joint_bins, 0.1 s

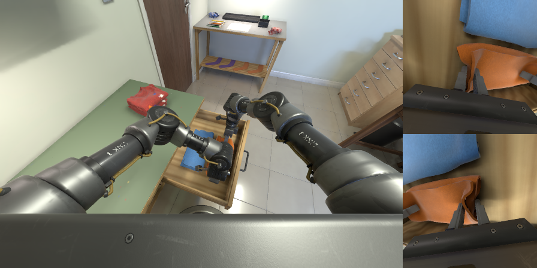R joints 76 -1 -137 36 -53 45 -110, 571 -151 679, -31 14 -94, 89 -31 -34, 25. L joints 69 -16 -118 90 -68 -39 86, 380 -80 679, 33 -8 -94, 88 -34 33, 15. Torso joints 698. Base. Head 0 54. Camera 122 0 1383, 58 0 -81, 0 -100 0

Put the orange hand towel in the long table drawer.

129 133 135 136 128 116 130 87 128 129 130 128 128 133 125 88 128 128 128 128 128 128
